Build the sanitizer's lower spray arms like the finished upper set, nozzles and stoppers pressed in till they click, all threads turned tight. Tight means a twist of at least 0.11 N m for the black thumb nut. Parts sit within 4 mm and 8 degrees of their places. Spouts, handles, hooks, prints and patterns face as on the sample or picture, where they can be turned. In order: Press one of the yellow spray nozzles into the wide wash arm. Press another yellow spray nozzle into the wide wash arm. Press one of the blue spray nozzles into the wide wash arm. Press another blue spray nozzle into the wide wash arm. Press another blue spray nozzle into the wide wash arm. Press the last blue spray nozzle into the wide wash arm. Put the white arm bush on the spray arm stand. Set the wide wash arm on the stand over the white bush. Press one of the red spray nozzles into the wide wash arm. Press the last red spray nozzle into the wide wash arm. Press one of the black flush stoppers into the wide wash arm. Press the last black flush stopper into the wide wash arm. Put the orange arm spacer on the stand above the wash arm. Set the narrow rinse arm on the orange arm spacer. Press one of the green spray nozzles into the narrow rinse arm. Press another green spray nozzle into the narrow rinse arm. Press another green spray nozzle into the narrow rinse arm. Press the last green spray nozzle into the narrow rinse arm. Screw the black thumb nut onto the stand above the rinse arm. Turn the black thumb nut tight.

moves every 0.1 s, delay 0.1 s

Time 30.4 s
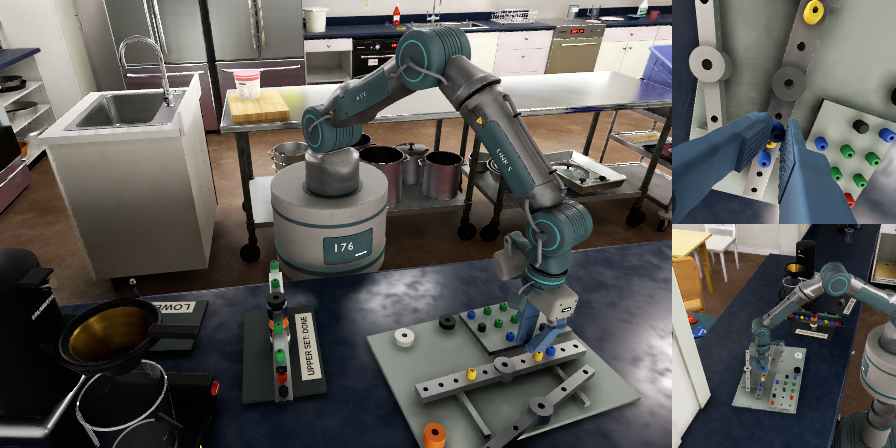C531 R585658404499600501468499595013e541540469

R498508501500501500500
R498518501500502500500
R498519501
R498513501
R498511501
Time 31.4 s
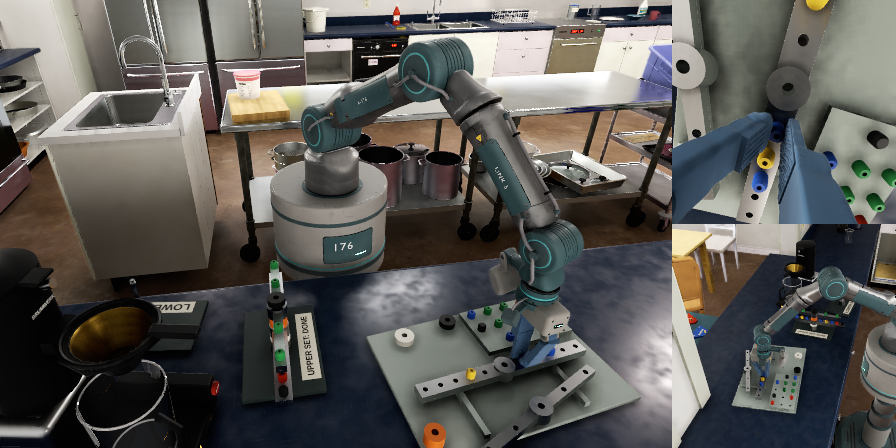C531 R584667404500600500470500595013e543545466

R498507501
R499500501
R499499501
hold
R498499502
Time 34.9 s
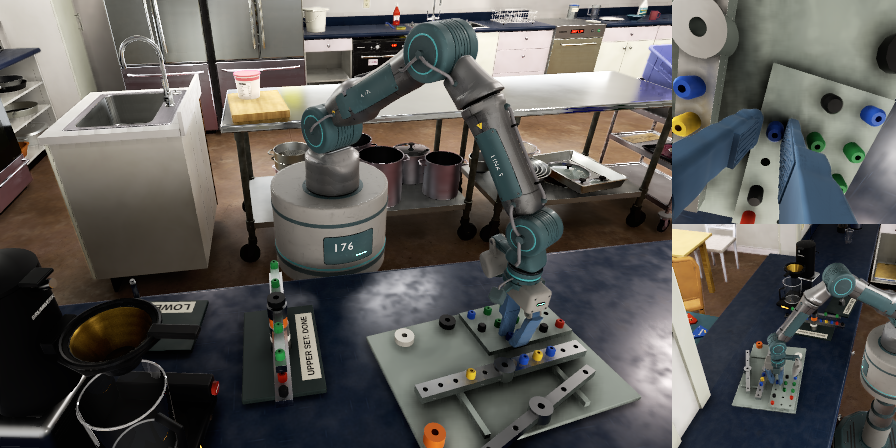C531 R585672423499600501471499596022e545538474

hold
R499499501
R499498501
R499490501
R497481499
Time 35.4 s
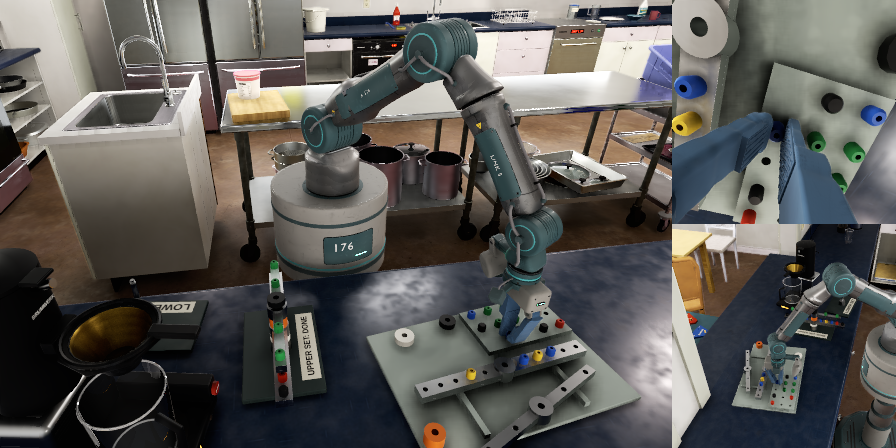C531 R585671423500600501471499596013e545538474

R490474491
R481473481
R473479469
R468486463
R467491462
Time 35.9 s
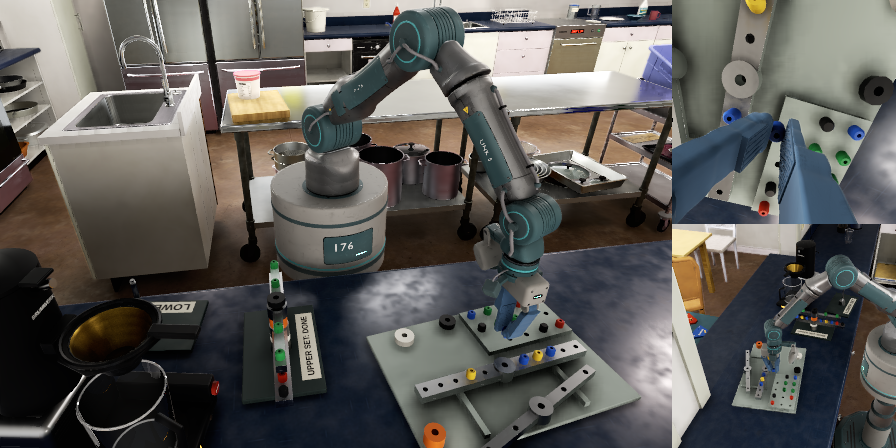C531 R577660413500600501471499596013e538533473

R470492465
R476495472
R483499481
R491501492
hold
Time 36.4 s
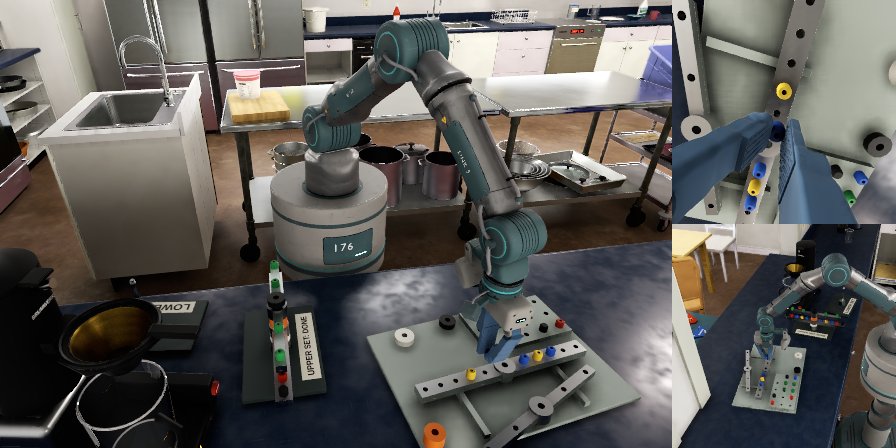C531 R564658398500600501471499596013e530536465

hold
R500498501
R499500500
R499509501
R499517501
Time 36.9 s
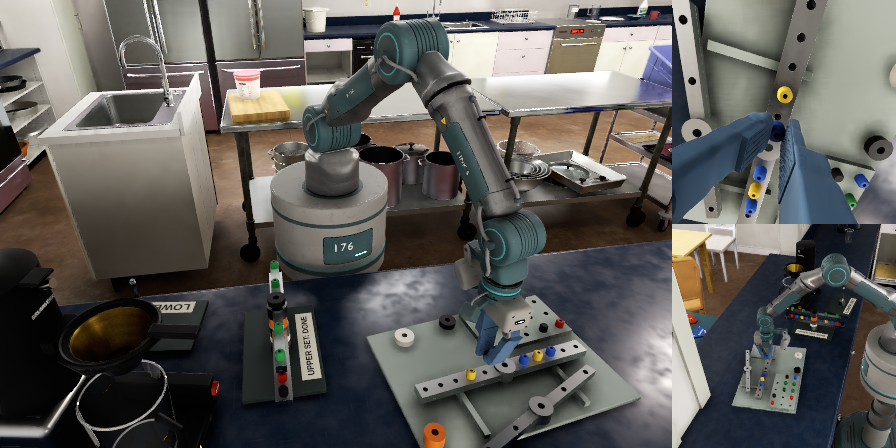C531 R564659397500600501471499596013e530537465

R500518501
R500513501
R499511502
R499511502
R498515502
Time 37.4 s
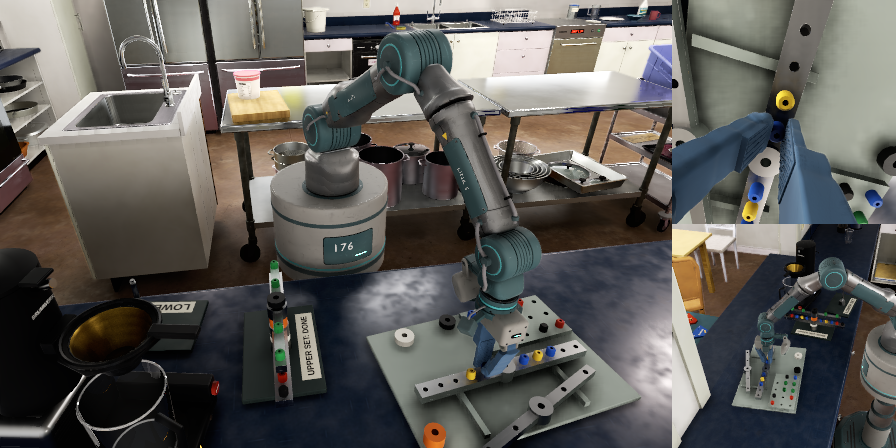C531 R564666398500600500471500596013e531541463

R498517502
R498515502501500501500
R498514502
R499507502
R499500502
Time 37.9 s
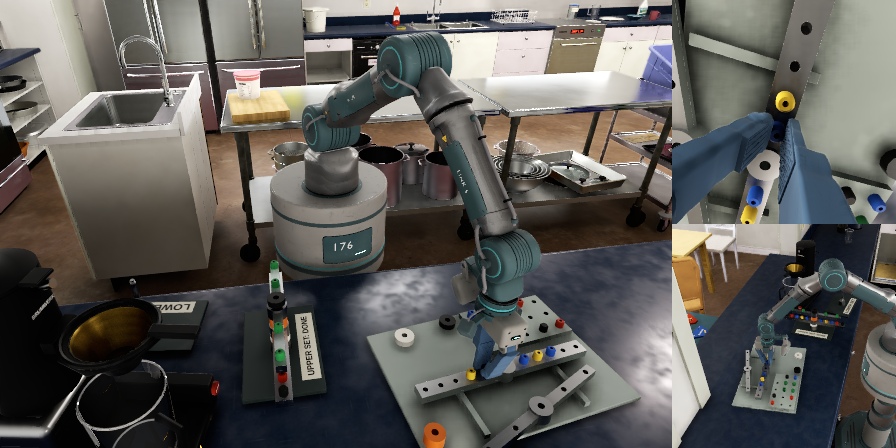C531 R565667397500600500471500596013e532542462

R499499501
hold
hold
R499499502500500500510
hold
hold
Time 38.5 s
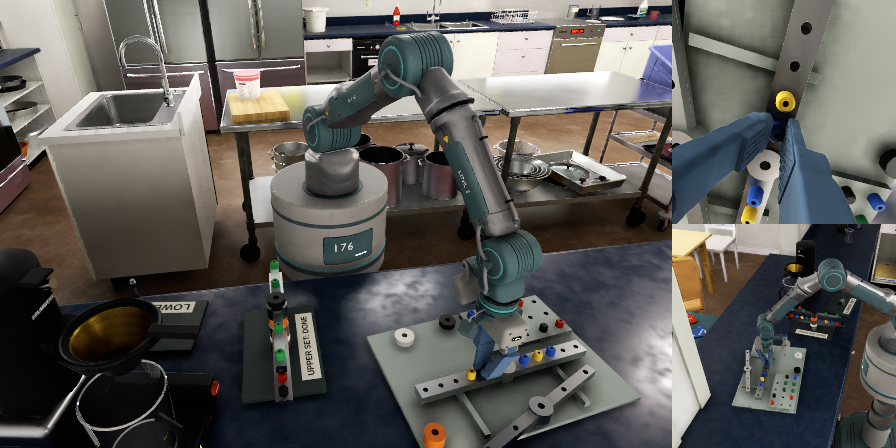C531 R565667397500600501471499596013e532542462

hold
R499498501
R499493501
R499487503
R500482513
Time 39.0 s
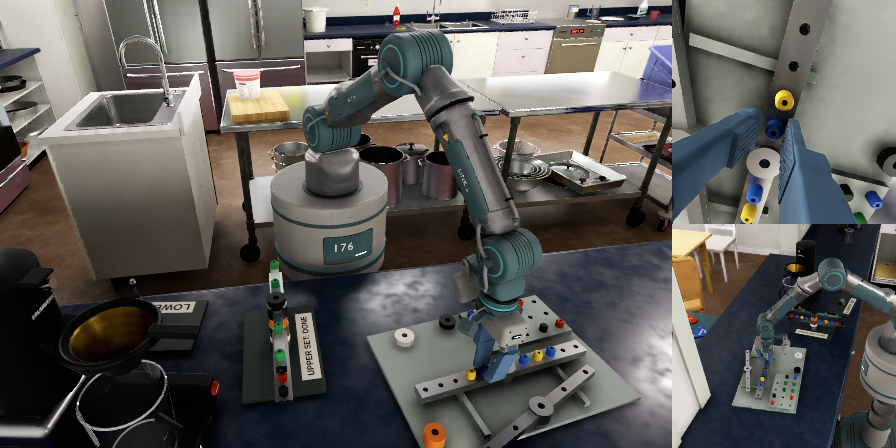C531 R564666398500600501471499596023e532541462

R502482525
R504489538
R505498548
R505502552
R505503552
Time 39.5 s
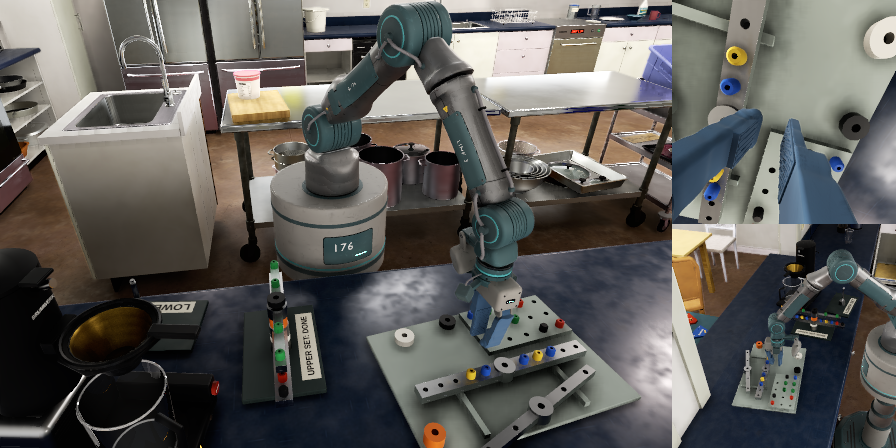C531 R566661416500600500471500596023e532531472

R505503550
R504504546
R503505536
R502505524
R500503512
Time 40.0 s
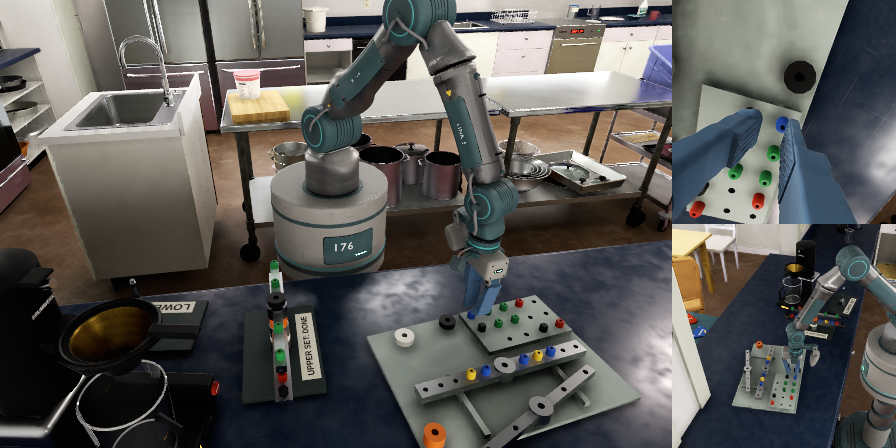C531 R569664438499600500471500596023e535523482

hold
hold
hold
R499506501
R499512500
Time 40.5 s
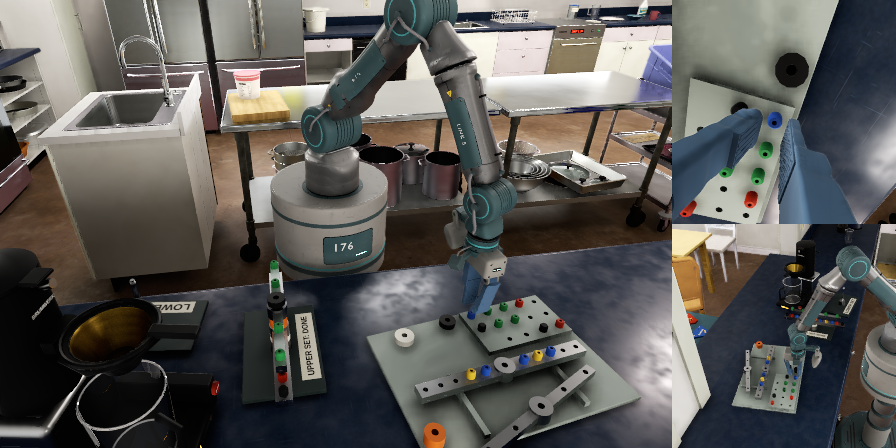C531 R569665440500600501471499596023e536523483

R499514500
R499512500
R499507500
R499503499
hold
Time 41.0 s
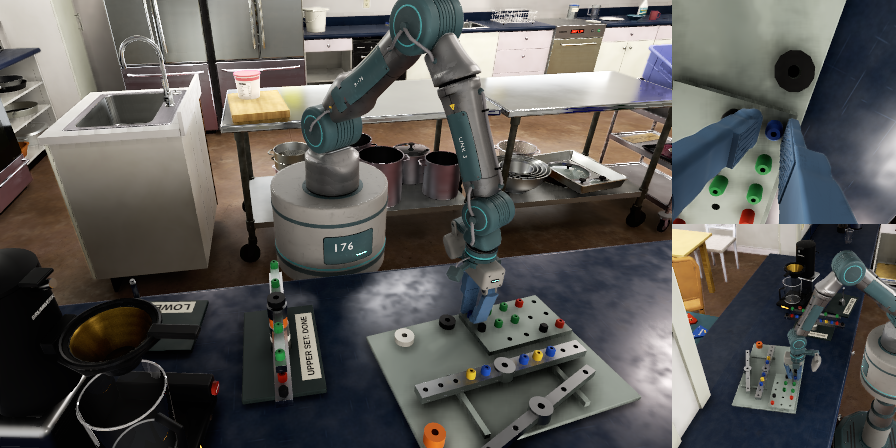C531 R569672440499600501471499596023e539527480

hold
R499499501499500500477
hold
hold
R499498500
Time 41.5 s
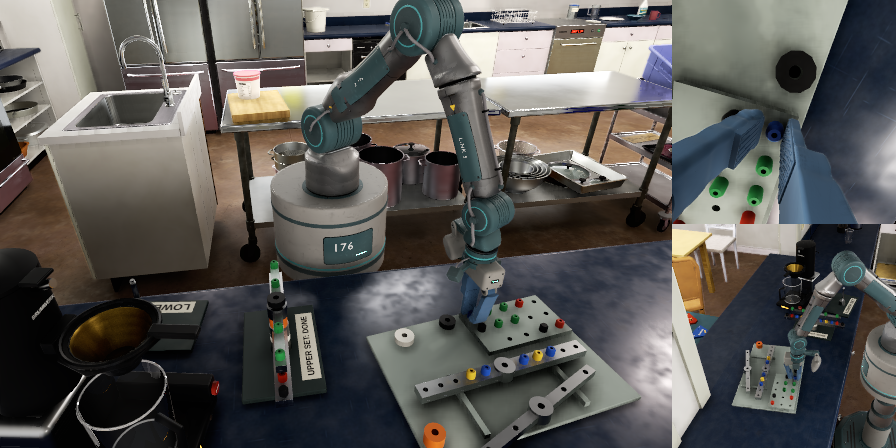C531 R569672440499600500471500596015e539527480

hold
hold
R499497501
R499490501
R498482499
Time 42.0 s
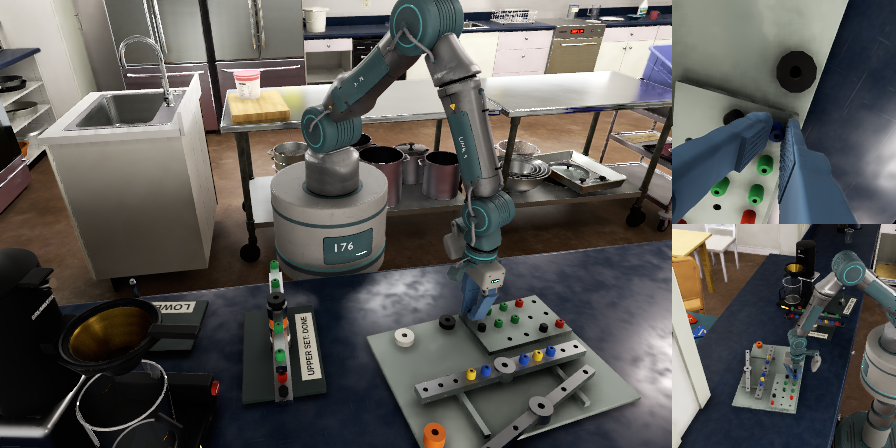C531 R569671440499600500471500596013e539527480

R495475492
R491474482
R485480469501500500500
R481489459
R479494455500500500500
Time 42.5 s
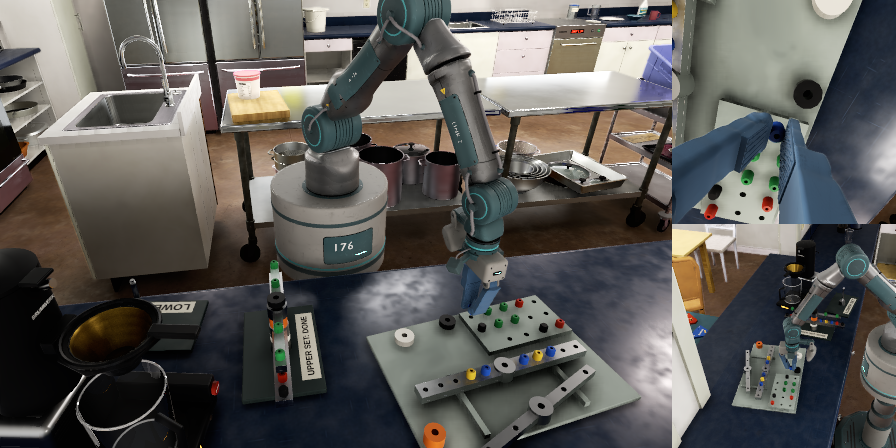C531 R565660430500600501471499596013e533523481

R479495455
R480494455
R480494456
R481495457
R482496461
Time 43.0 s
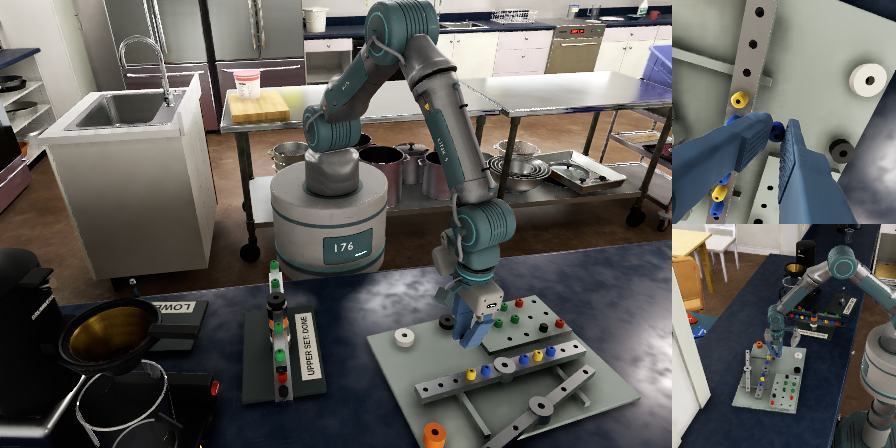C531 R555658405500600501471499596013e526529470

R486499470
R491501480
R495501491
R499499498
R500499501
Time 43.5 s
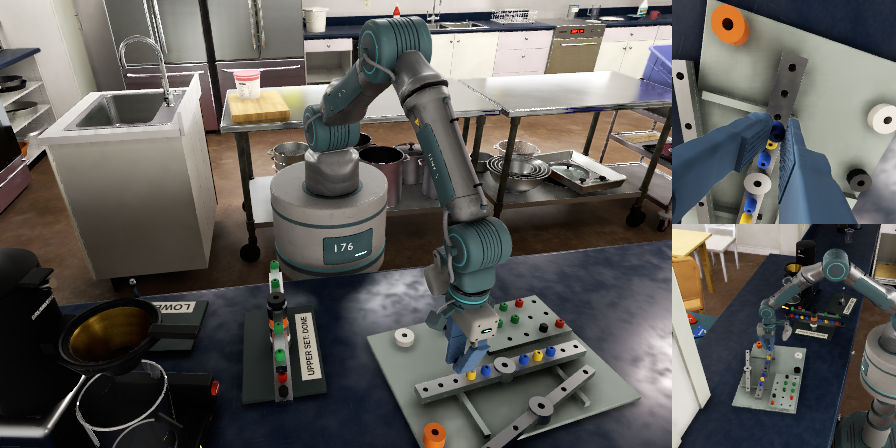C531 R549658393500600501471499596013e523536463

hold
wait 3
R501499502
hold
hold
hold
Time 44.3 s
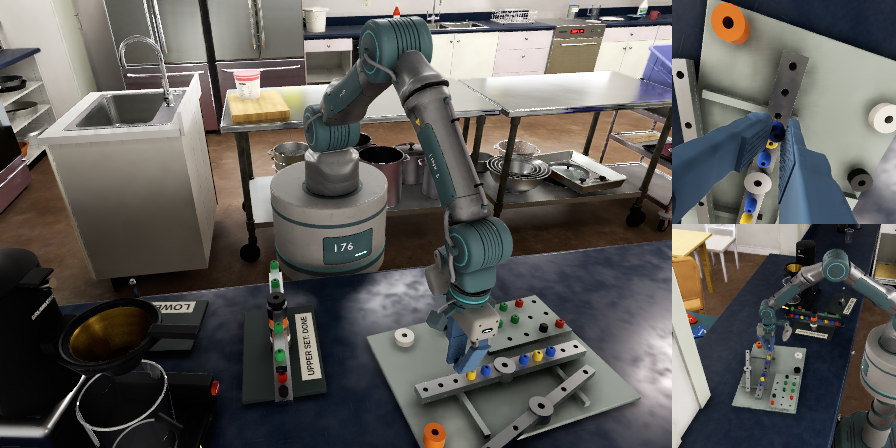C531 R550658393500600501471499596013e523536463

R499508501
R498518501
R498519501
R499513501
R500510501
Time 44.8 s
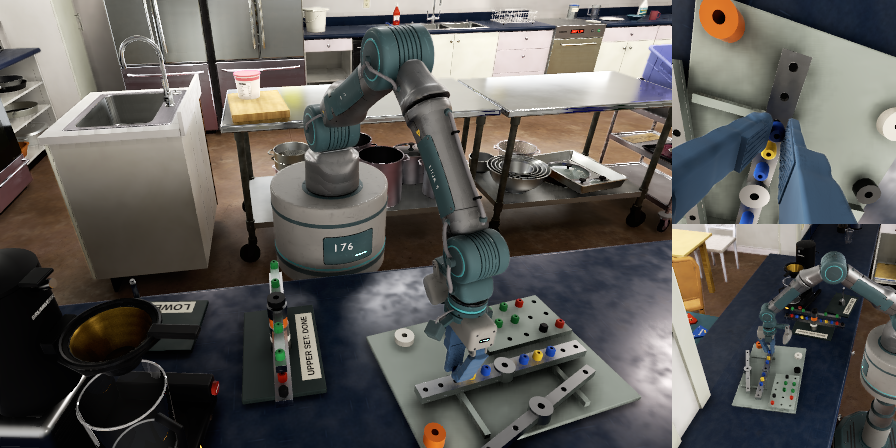C531 R549664393500600501471499596013e523539460

R500511502
R499514502
R499517502
R499514502
R499513502
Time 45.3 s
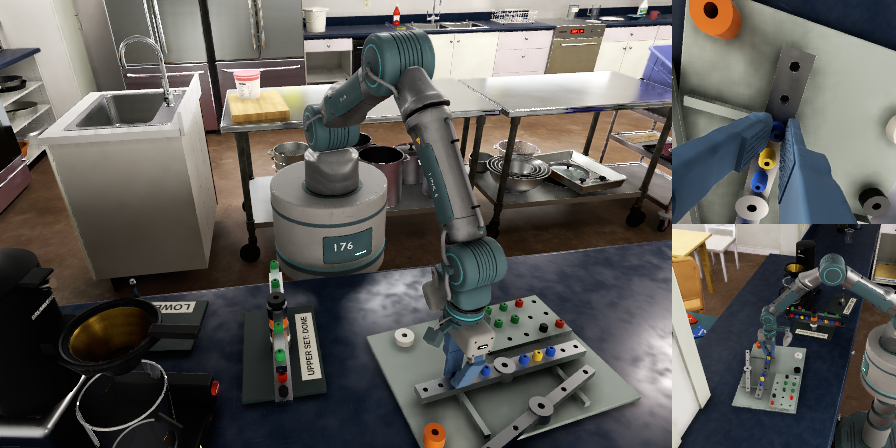C531 R550668393500600500471500596013e524541459

R499507502
R499500501
R499498501
hold
hold
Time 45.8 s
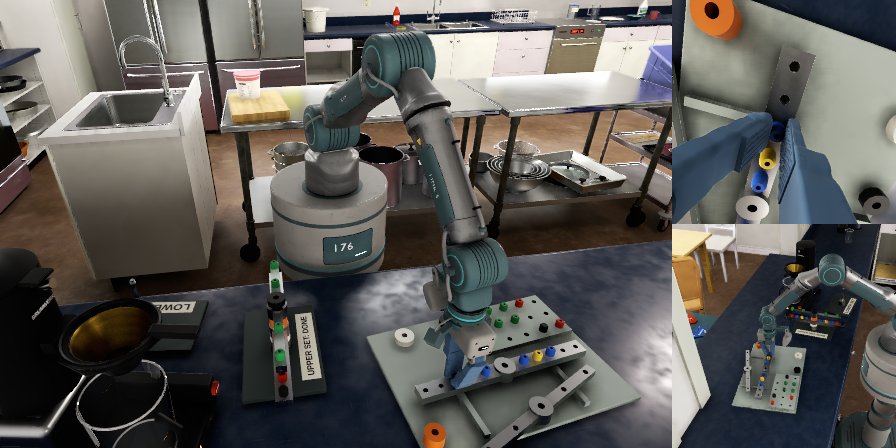C531 R550668392500600501470499596013e524541459

hold
hold
R499498502
hold
hold
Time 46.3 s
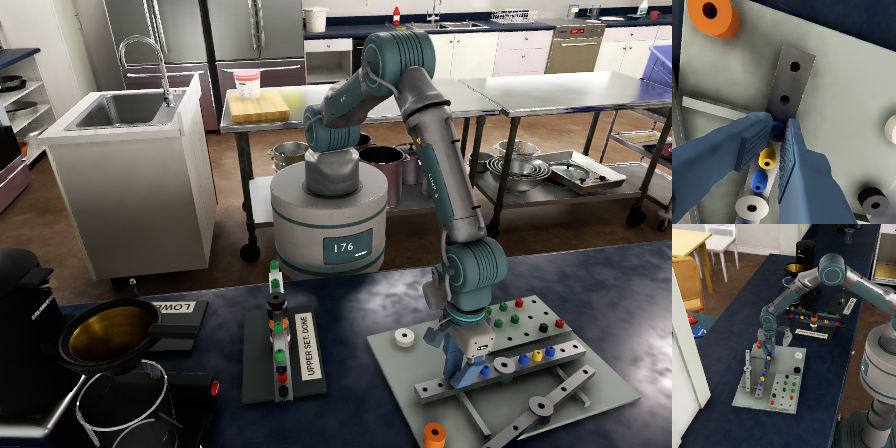C531 R549668393500600501471499596013e524540459

hold
R499497501500499500510
hold
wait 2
R500497501
R500491502
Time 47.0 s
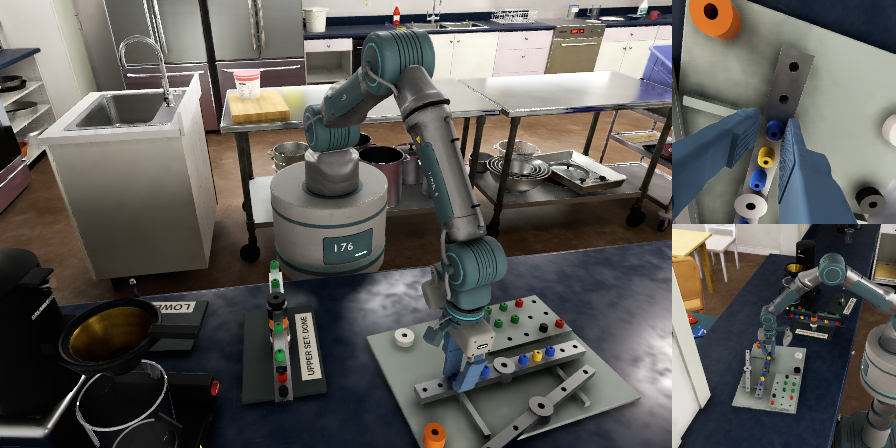C531 R549667393500600501470499595023e524540460

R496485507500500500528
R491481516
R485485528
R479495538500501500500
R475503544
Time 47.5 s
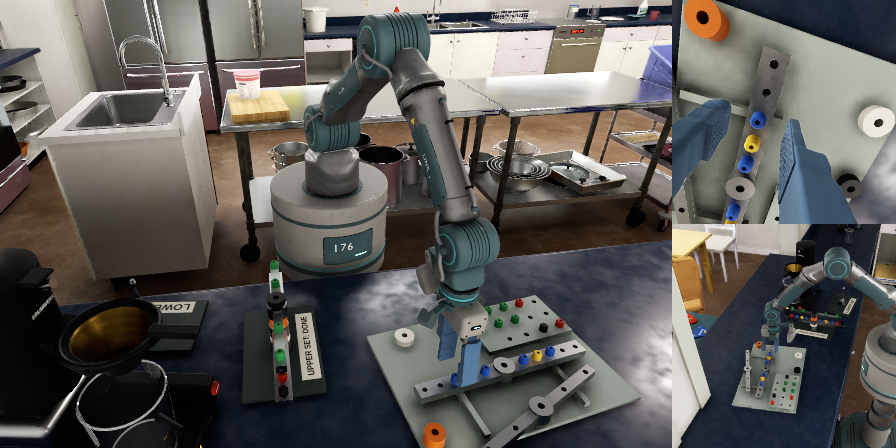C531 R546661399500600501470499595051e521532465

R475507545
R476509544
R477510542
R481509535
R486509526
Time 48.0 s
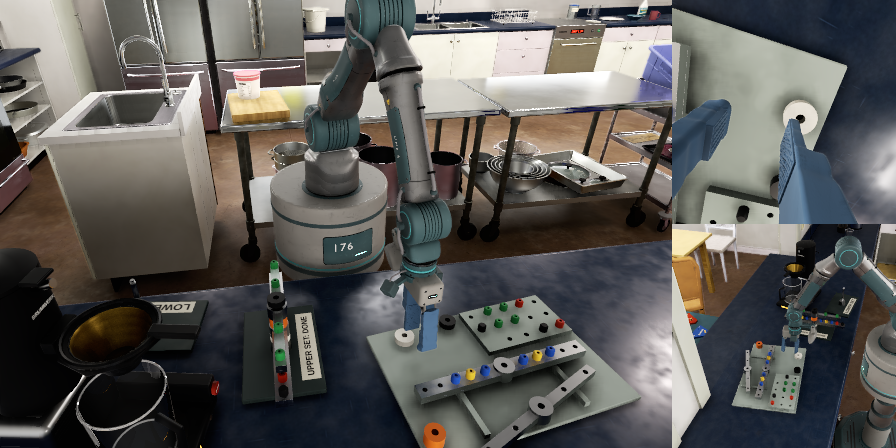C531 R533665422500600500471500596051e516522473

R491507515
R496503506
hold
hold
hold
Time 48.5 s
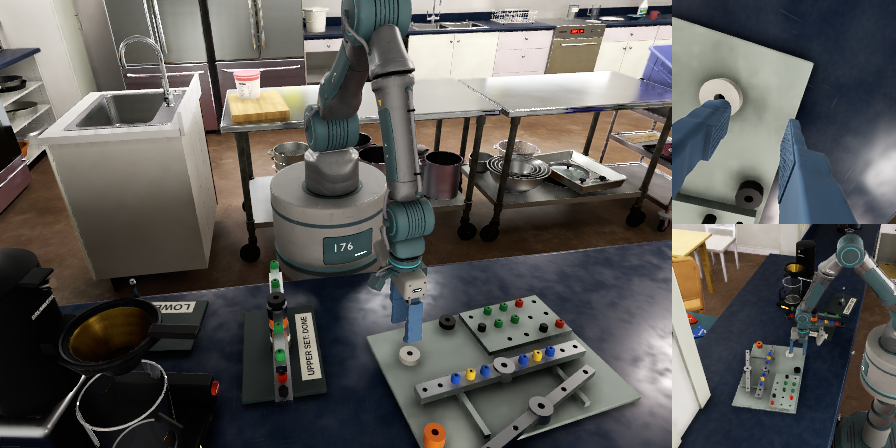C531 R529668429500600501471499596051e515521473

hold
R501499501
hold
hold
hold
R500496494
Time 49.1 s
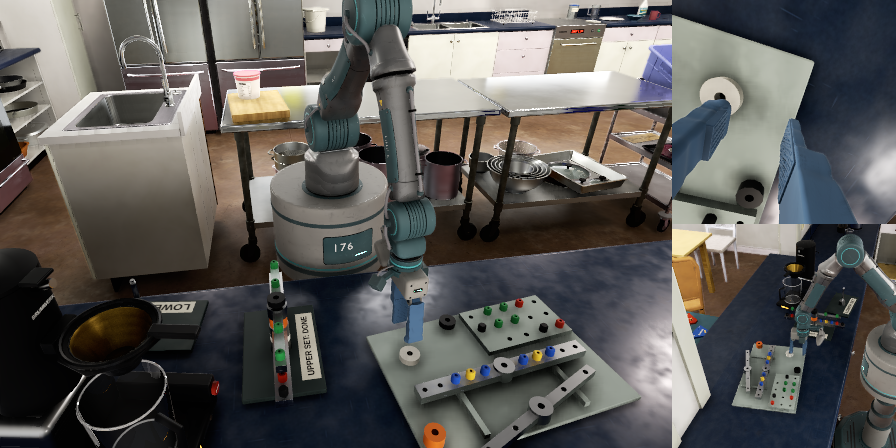C531 R529668429500600501471499596051e515521473

R501494486499501499500
R501495478
R502499475
R502502479
R501504486
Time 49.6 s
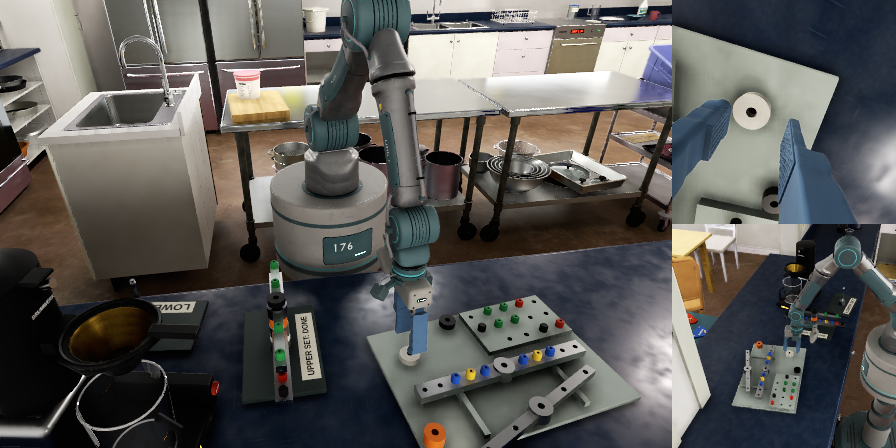C531 R530667419501600500471500596051e514524471

R500502493
hold
hold
hold
R500506501
